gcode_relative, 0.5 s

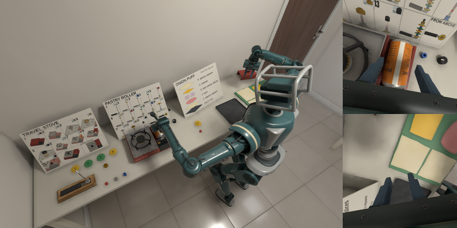R 380 -353 201, 0 0 -100, -92 -39 0, 35. L 514 455 110, 52 -10 -85, -19 -98 0, 69. Base. Camera -129 813 1101, 52 -39 -76, -64 -76 -5

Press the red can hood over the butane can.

T1 G91 G1 X20.3 Y-41.6 Z-18.2 A-0.1 B0.0 C-7.6 S34.9
T2 G91 G1 X-43.6 Y-23.4 Z19.6 A3.9 B10.7 C-3.8 S69.1
